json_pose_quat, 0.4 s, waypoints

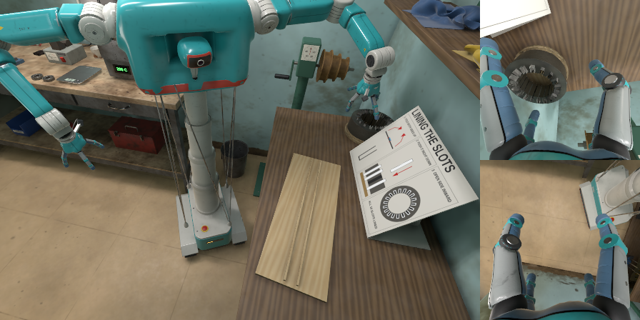R 102 -485 918, -25 2 -97, 87 45 -21, 126, tips 0 -73 123, 72 0 123, 0 72 123, -72 0 123. L 241 670 1085, -13 19 -97, 1 -98 -20, 110, tips 0 62 124, 96 0 108, 0 -61 124, -96 0 108. Base. Camera 933 -71 1605, -67 21 -71, 26 96 3
{"right": {"position": [0.102, -0.485, 0.918], "rotation": [0.110, -0.521, -0.845, 0.058], "gripper": 0.126, "thumb": [0.000, -0.073, 0.123], "index": [0.072, 0.000, 0.123], "middle": [0.000, 0.072, 0.123], "ring": [-0.072, 0.000, 0.123]}, "left": {"position": [0.241, 0.670, 1.085], "rotation": [0.099, -0.993, -0.013, 0.064], "gripper": 0.110, "thumb": [0.000, 0.062, 0.124], "index": [0.096, 0.000, 0.108], "middle": [0.000, -0.061, 0.124], "ring": [-0.096, 0.000, 0.108]}, "base": [0.000, 0.000, 0.000]}

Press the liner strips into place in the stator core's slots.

{"right": {"rotation": [0.109, -0.524, -0.842, 0.060]}, "left": {"position": [0.259, 0.598, 1.084], "rotation": [0.102, -0.990, 0.076, 0.054], "gripper": 0.126, "thumb": [0.000, 0.072, 0.124], "middle": [0.000, -0.073, 0.123], "ring": [-0.096, 0.000, 0.109]}, "base": [0.001, 0.000, -0.001]}
